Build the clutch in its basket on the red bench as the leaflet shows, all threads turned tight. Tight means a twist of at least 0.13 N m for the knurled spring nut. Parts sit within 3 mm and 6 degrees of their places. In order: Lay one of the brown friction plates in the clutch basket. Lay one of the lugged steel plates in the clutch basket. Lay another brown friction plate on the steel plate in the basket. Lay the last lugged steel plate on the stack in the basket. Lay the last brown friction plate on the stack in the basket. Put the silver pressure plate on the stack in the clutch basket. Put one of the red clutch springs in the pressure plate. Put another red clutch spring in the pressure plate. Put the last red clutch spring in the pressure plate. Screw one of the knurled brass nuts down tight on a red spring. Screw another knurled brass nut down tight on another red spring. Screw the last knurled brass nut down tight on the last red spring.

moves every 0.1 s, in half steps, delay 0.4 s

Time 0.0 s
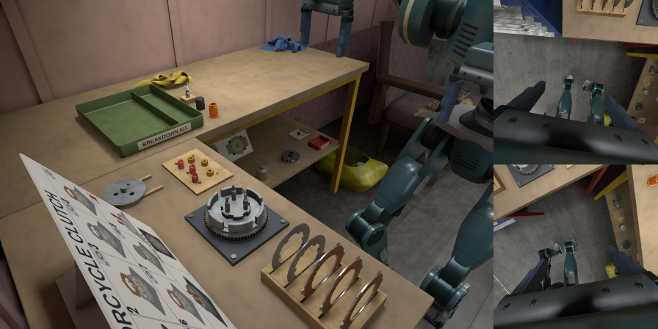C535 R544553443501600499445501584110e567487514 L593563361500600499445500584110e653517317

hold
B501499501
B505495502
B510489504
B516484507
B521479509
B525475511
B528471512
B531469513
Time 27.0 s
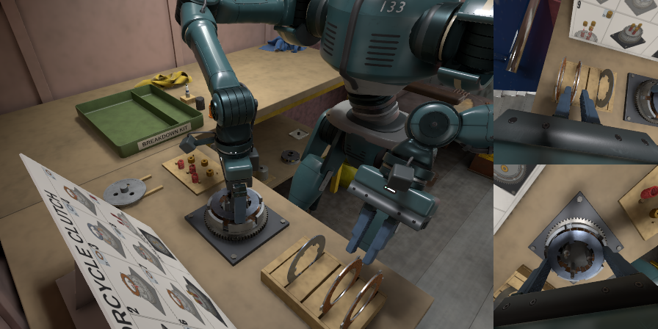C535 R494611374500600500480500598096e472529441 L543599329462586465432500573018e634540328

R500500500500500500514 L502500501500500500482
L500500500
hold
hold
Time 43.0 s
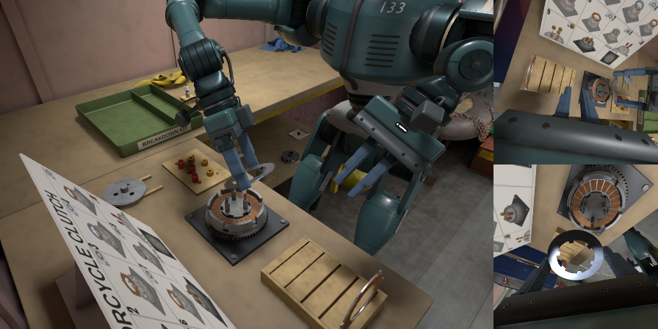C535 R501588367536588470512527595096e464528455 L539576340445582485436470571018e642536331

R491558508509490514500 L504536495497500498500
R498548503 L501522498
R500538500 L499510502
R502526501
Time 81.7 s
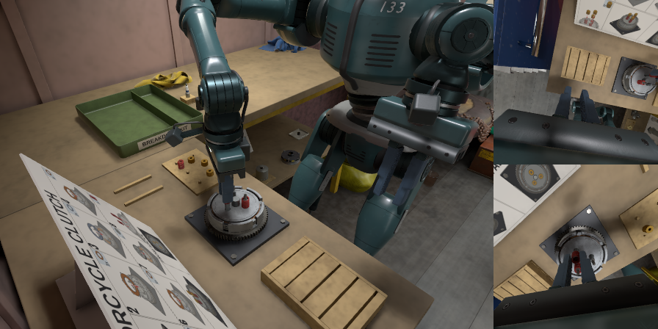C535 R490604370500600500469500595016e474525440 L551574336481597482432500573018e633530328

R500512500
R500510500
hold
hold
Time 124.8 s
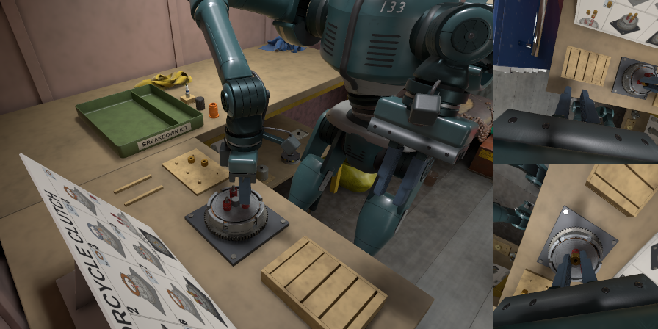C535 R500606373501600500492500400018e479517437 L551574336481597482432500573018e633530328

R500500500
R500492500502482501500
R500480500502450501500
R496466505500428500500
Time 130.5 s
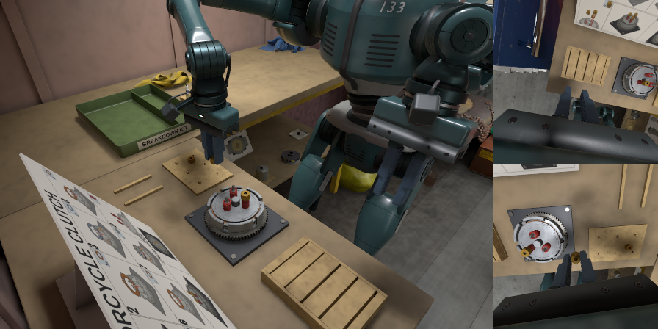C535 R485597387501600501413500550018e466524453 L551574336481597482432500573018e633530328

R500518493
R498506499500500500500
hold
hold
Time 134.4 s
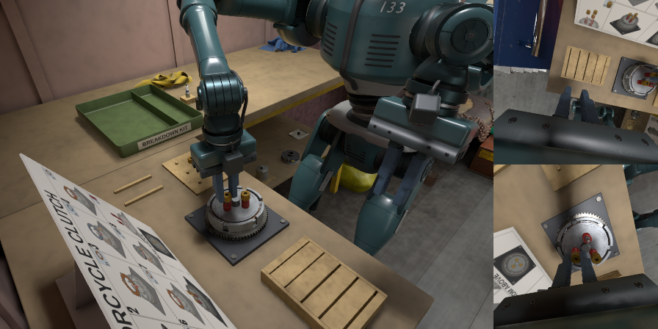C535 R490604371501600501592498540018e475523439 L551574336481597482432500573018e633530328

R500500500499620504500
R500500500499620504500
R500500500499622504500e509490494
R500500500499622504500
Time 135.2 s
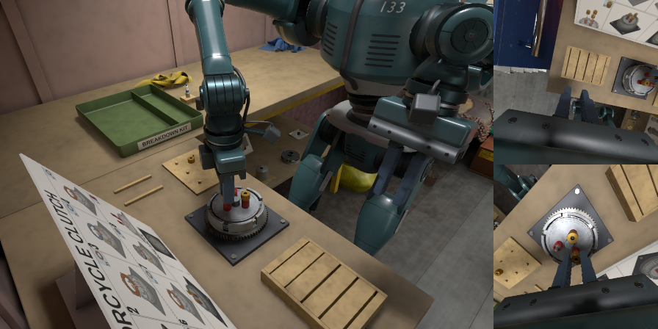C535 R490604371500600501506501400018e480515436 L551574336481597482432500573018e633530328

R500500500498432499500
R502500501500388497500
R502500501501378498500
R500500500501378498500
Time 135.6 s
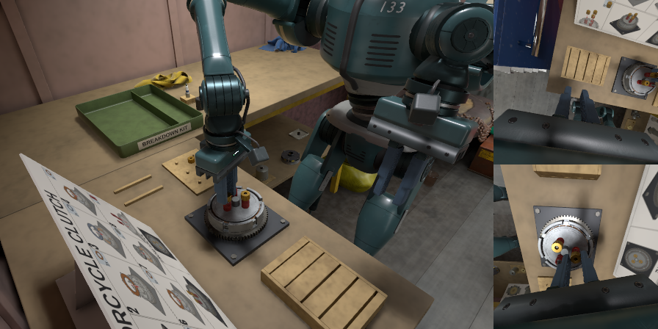C535 R490604370500600501444501417025e481515436 L551574336481597482432500573018e633530328

R499502502501378498500
R499502502501380498500
R500500500501378498500
R500500500501378498500
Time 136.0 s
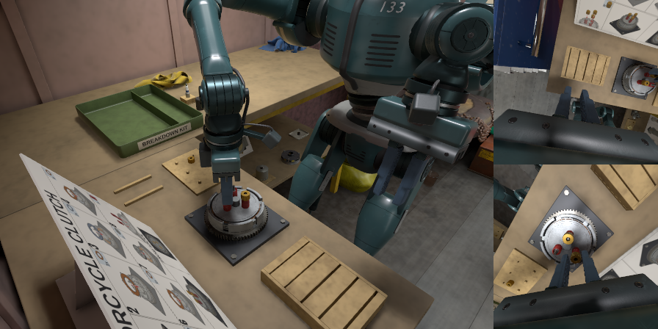C535 R491604371501600501521501402024e478518438 L551574336481597482432500573018e633530328

R498500499501378498500
R500500500501378498500e496510502
R501500498501380498500
R500500500501380498500
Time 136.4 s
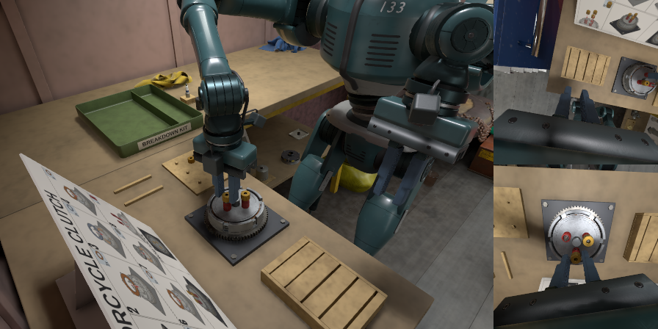C535 R490604371501600501590500456024e475523439 L551574336481597482432500573018e633530328

R500500500501378498500
R498500499501378498500
R501500498501378498500
R500502500501378498500
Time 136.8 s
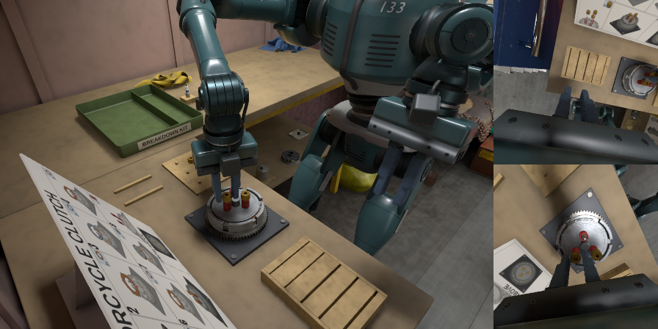C535 R490604371501600501585499552024e474527440 L551574336481597482432500573018e633530328

R500500500501380498500e498504503
R500500500501378498500
R501500498501378498500
R500500500501378498500
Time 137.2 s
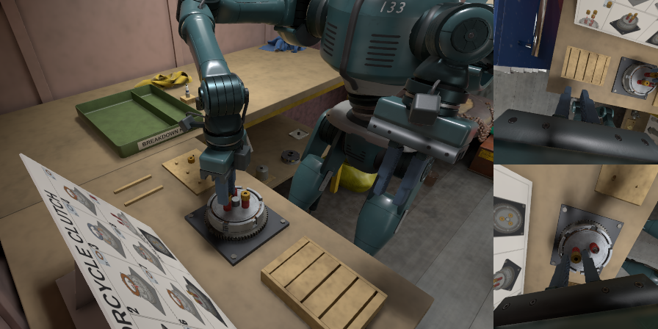C535 R490604370500600501512499599024e473530441 L551574336481597482432500573018e633530328

R500500500501380498500
R500500500501378498500
R500500500503394500476
R500500500502478501500
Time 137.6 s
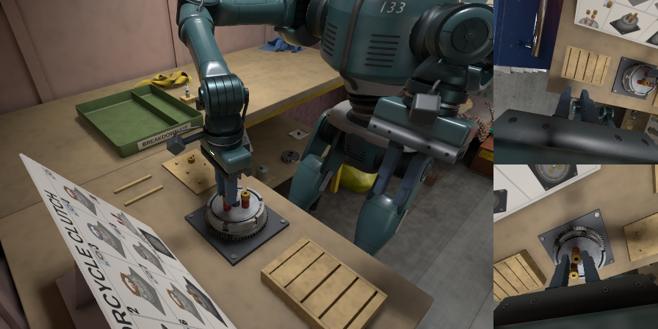C535 R490604370501600501438500579024e472531441 L551574336481597482432500573018e633530328

R500500500499568502500e504488495
R500500500499614502500
R500500500499622502500
R500500500499622502500
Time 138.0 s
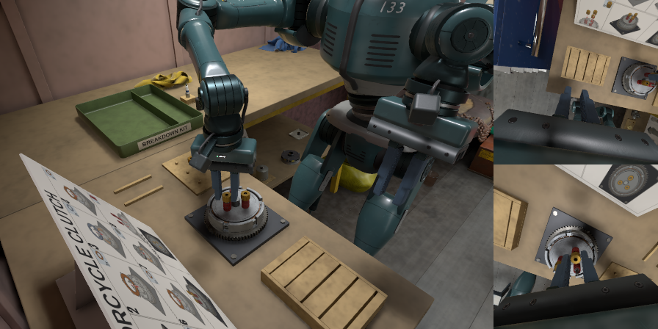C535 R490604371500600501402500519018e472533441 L551574336481597482432500573018e633530328

R500500500498622503500
R501500498498620503500
R501500498499622502500e506482495
R501500498499622502500
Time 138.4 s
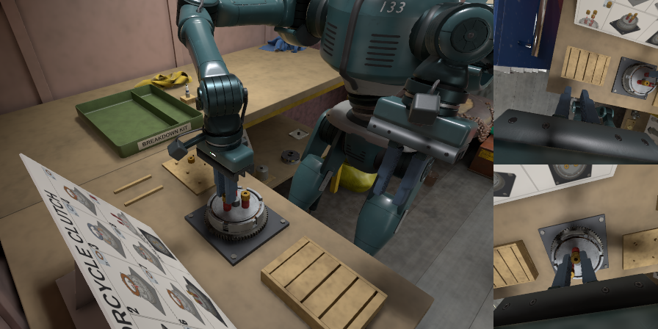C535 R490604371501600501441500581018e472532441 L551574336481597482432500573018e633530328

R501500498499622502500
R501500498499622502500
R501500498499622502500
R501500498498620503500
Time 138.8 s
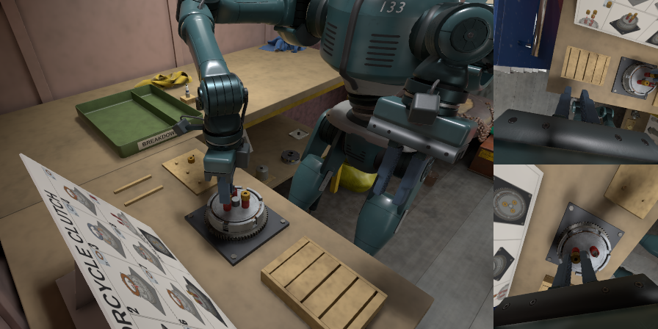C535 R490604371501600501527499596018e473529441 L551574336481597482432500573018e633530328

R500500497498620503500e508480496
R500500497498622503500
R500500497498622503500
R498500499498622503500
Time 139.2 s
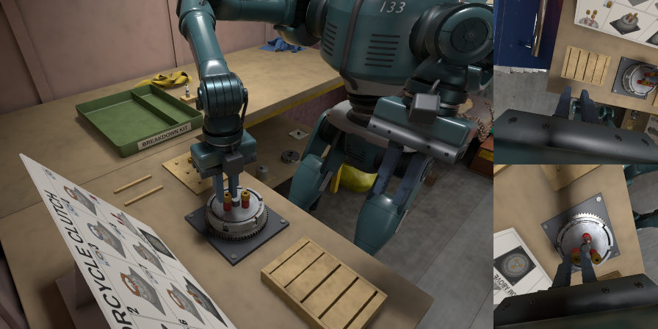C535 R490604371501600502592498539017e474527440 L551574336481597482432500573018e633530328

R498500499499622504500
R498500499499622504500
R498500499499622504500e514476491
R498500499499620504500
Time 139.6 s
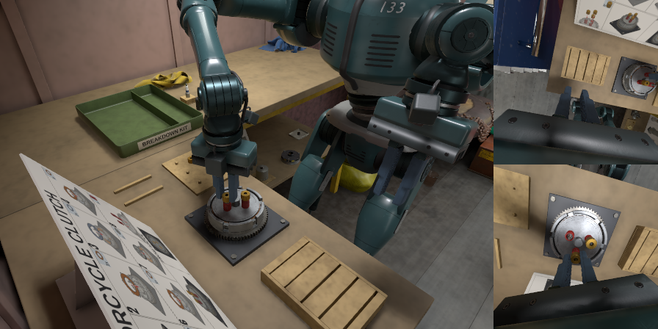C535 R490604371502600501582499443017e475523439 L551574336481597482432500573018e633530328

R497500500500620503500
R497500500500622503500
R497500500500614503500
R497500500500572503500
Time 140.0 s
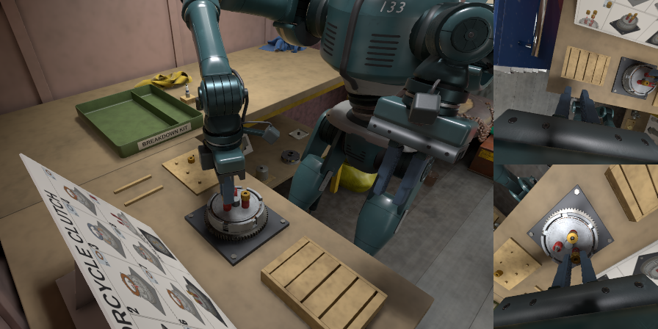C535 R490604371501600501507501400017e478519438 L551574336481597482432500573018e633530328

R497500500499528502500
hold
hold
R497500500500448500510
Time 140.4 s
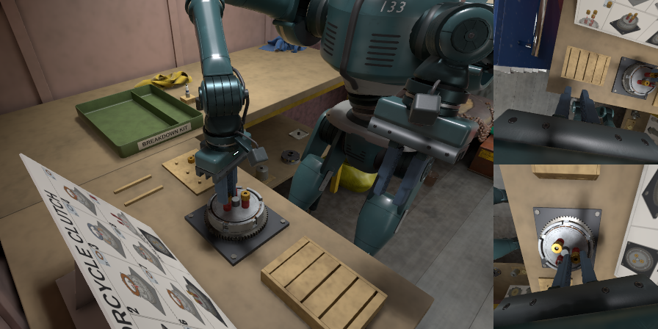C535 R490604370501600501439501421018e480516436 L551574336481597482432500573018e633530328

R497500500501398498507
R500500500501378498500
R501502498500378500500e492514504
R500500500500380500500
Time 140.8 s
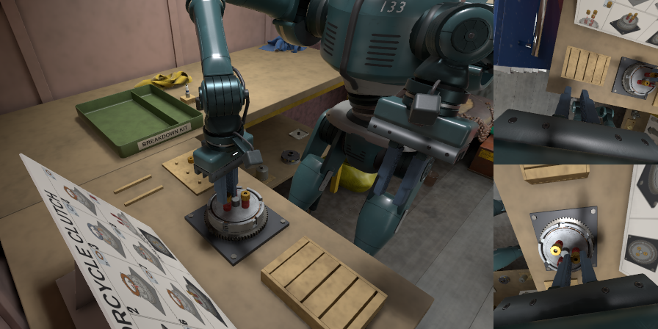C535 R490604370501600501438501422018e480515436 L551574336481597482432500573018e633530328

R502500501501378498500
R500500500501378498500
R500500500501378498500
R500500500501378498500
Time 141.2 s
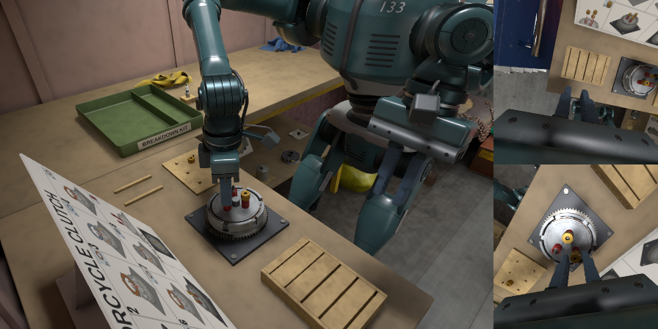C535 R490604370500600501521501402025e478519438 L551574336481597482432500573018e633530328

R500502500501378498500
R500502500503380500500
R501500498501380498500
R503500500501380498500e497508500
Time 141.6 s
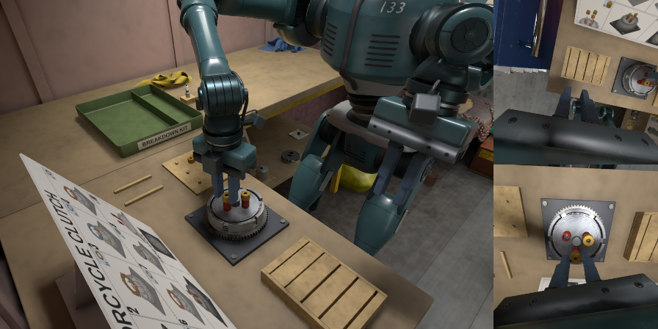C535 R490604370501600501594500466025e475524439 L551574336481597482432500573018e633530328

R500500500501378498500
R500500500501378498500
R500500500501378498500
R500500500501378498500
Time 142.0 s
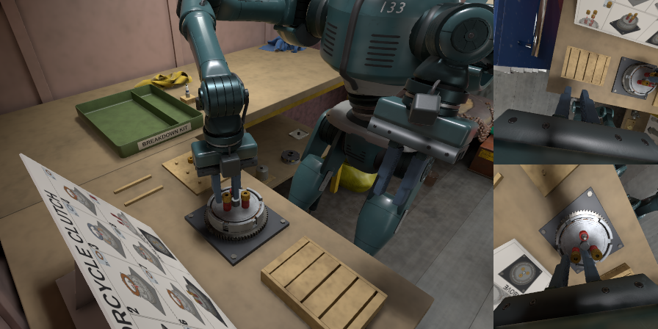C535 R490604370501600501591499542025e474527440 L551574336481597482432500573018e633530328

R500500500501378498500
R500500500501378498500
R500500500501378498500
R500500500501378498500e499504502
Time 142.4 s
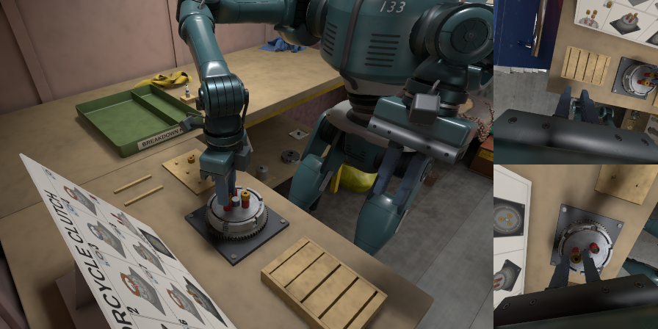C535 R490604370501600501512499599025e473530441 L551574336481597482432500573018e633530328

R500500500503378500500
R500500500503378500500
R500500500501396498476
R500502500500478500500
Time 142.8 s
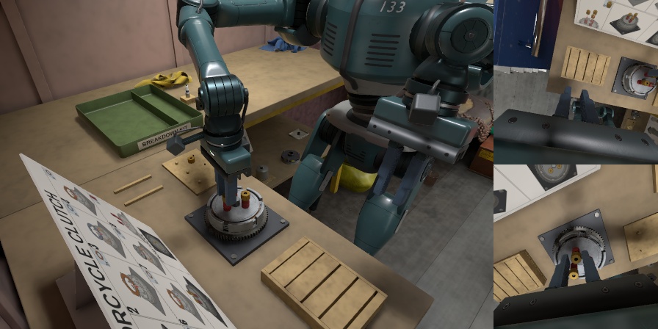C535 R490604370501600501438500579025e472532441 L551574336481597482432500573018e633530328

R500500500499568502500
R500500500499612502500e504488495
R500500500499622502500
R500500500499622502500
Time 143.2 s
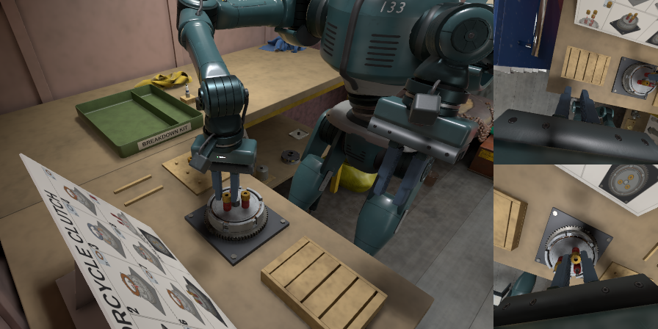C535 R490604371501600501402500519018e472533441 L551574336481597482432500573018e633530328

R500500500499622502500
R501500498498622503500
R501500498499622504500e506486495
R501500498499622502500
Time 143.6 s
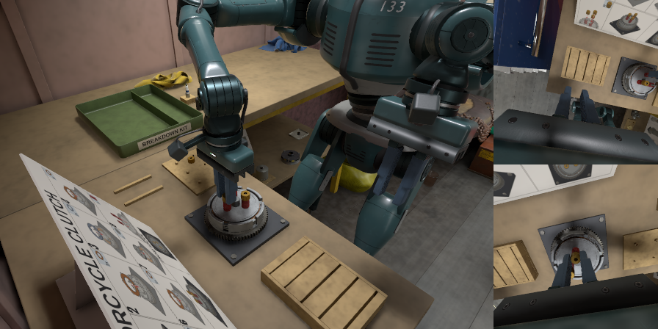C535 R490604371501600501451500587017e472532441 L551574336481597482432500573018e633530328

R501500498499620502500
R501500498499620502500e505486496
R501500498498622503500
R501500498498622503500
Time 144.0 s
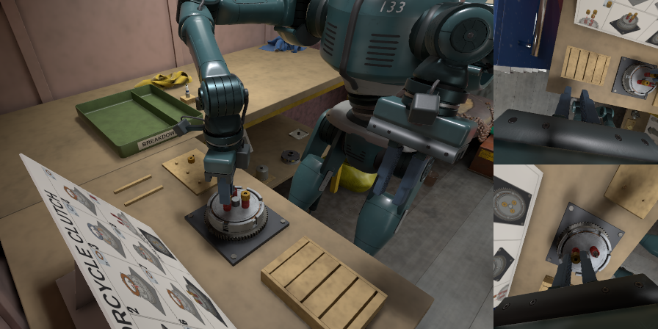C535 R490604371501600501537499593018e473530440 L551574336481597482432500573018e633531328

R500500497498622503500e506482499
R500500497498622503500
R500500497498622503500
R498500499498622503500
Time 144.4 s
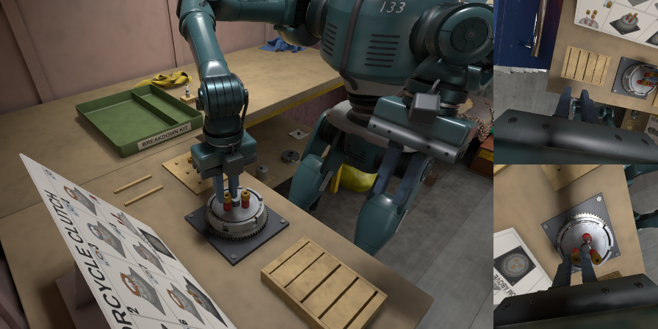C535 R490604371501600502596499529018e474527440 L551574336481597482432500573018e633530328

R498500499498622503500e511474496
R498500499499620504500
R498500499499622504500
R498500499499622504500
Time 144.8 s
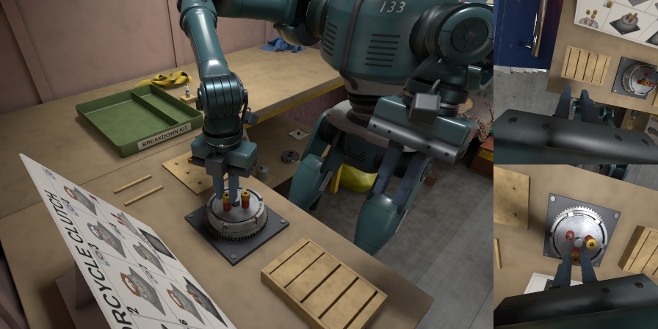C535 R490604371502600502588499452017e475525439 L551574336481597482432500573018e633530328

R497500500500622503500
R497500500500622503500
R497500500500606503510
R497500500500524503507
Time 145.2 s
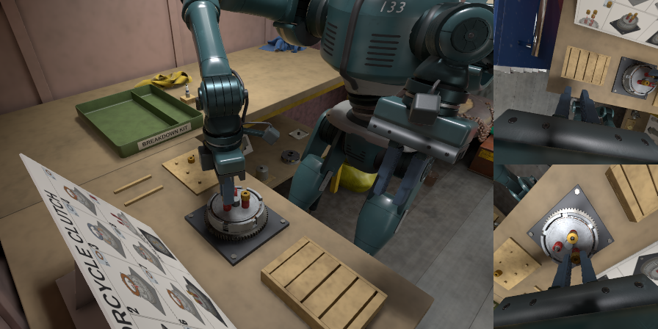C535 R490605371501600501518501402017e477520438 L551574336481597482432500573018e633530328

R500500500500436500500
R500500500501392498500
R500502500501384498500
R500500500501384498500
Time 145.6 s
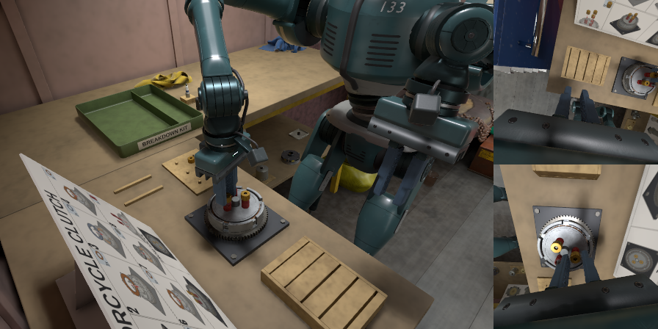C535 R490605370501600501444501417027e479517437 L551574336481597482432500573018e633530328

R500500500501384498500
R500500500501384498500
R500502500501384498500e495510504
R500500500501384498500
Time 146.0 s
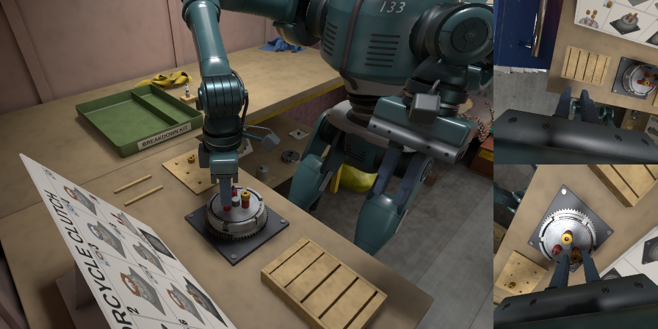C535 R490605370501600501527501404024e477521438 L551574336481597482432500573018e633530328

R503500500501384498500
R500500500501384498500
R500500500501384498500
R500500500501384498500
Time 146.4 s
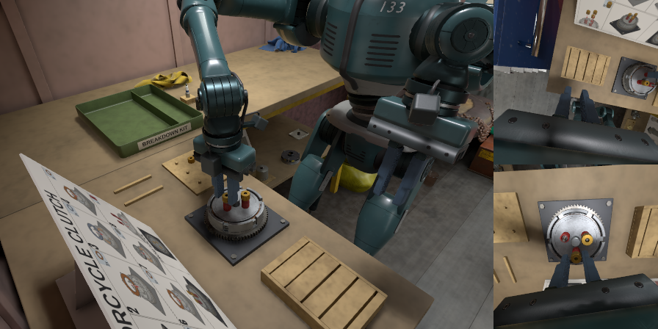C535 R490605371501600501591500458024e475524439 L551574336481597482432500573018e633530328

R500500500501384498500
R500500500501384498500
R500502500501382498500
R500500500501384498500e498504503
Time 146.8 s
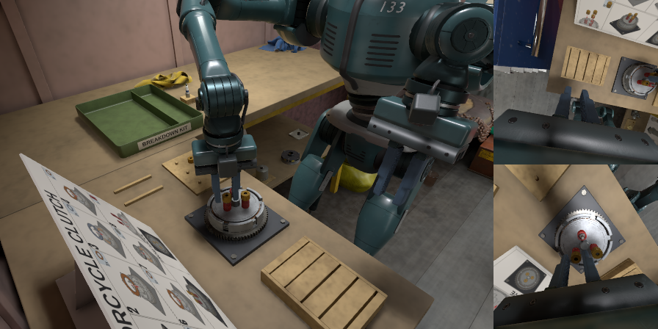C535 R490605371501600501595499531024e474527440 L551574336481597482432500573018e633530328

R500500500501384498500
R501500498501384498500
R501502498501384498500
R500500500501384498500
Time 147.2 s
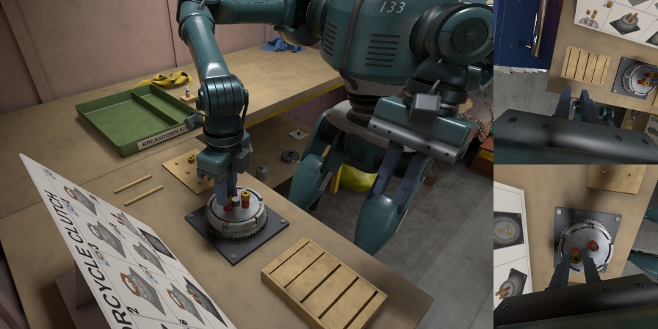C535 R490605371501600501528499596024e473530440 L551574336481597482432500573018e633530328

R500500500501384498500
R500500500501384498500
R500500500501392498500
R500500500500432500500
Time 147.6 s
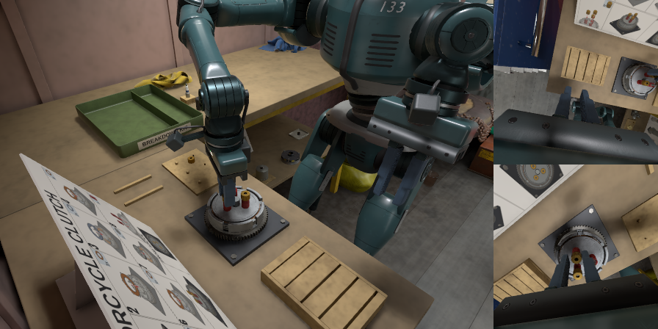C535 R490605370501600501455499589024e473531441 L551574336481597482432500573018e633530328

R500500500500476500500
hold
hold
R500500500500452500500
